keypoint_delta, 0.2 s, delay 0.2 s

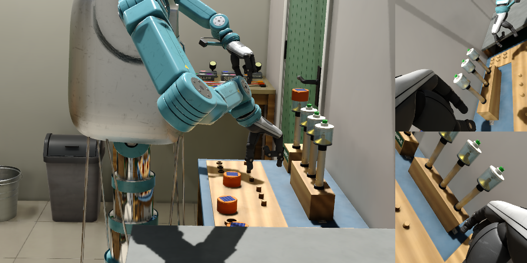R 188 476 1484, 0 100 0, 93 0 36, 46, tips 15 5 125, 15 89 125, 6 43 74. L 167 340 1949, 17 97 -20, -62 26 74, 6, tips 15 -32 124, 16 -62 126, 6 -43 74. Base. Camera 1404, 1 26 97, 100 -3 0

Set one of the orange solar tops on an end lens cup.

R458556432500499507496500491t500500500i500500500m500500500 L500500500497501503503498497t500500500i500500500m500500500 B500500500
